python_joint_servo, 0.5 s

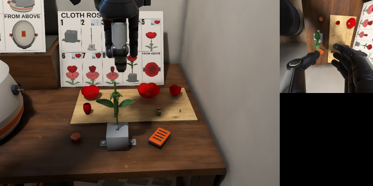R joints -38 36 -55 103 -140 -55 131, 730 -14 262, 10 3 -99, 96 27 11, 41, tips 0 -32 176, 30 29 178, 0 32 178, -30 29 178. Torso joints 514. Base. Camera 257 -170 482, 81 19 -55, 23 -97 1
arm.servo_j([-0.664, 0.637, -0.964, 1.792, -2.447, -0.967, 2.285])
arm.gripper.move(0.041)
arm.move_thumb(0.000, -0.032, 0.176)
arm.move_index(0.030, 0.029, 0.178)
arm.move_middle(0.000, 0.032, 0.178)
arm.move_ring(-0.030, 0.029, 0.178)
torso.move(0.514)
base.move(0.000, 0.000, 0.000)

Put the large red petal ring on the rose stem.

arm.servo_j([-0.471, 0.864, -0.852, 1.490, -2.372, -1.054, 2.303])
arm.gripper.move(0.082)
arm.move_thumb(0.000, -0.054, 0.176)
arm.move_index(0.030, 0.052, 0.178)
arm.move_middle(0.000, 0.053, 0.178)
arm.move_ring(-0.030, 0.052, 0.178)
